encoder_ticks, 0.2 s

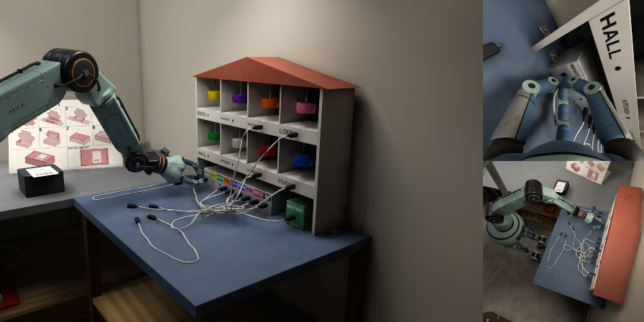R joints -24 50 87 39 -38 33, 703 236 44, 91 1 -41, 22 -86 46, 1, tips 0 -8 147, 2 1 144, -12 7 146. Torso joints 208. Base. Camera -17 -975 454, 58 78 -24, 80 -60 1
1774,2613,3039,2493,1616,2422,1,0,-8,147,2,1,144,-12,7,146,208,0,0,2048

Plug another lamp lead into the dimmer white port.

1779,2631,3003,2491,1630,2415,0,0,-3,144,0,0,143,-1,1,142,208,0,0,2048
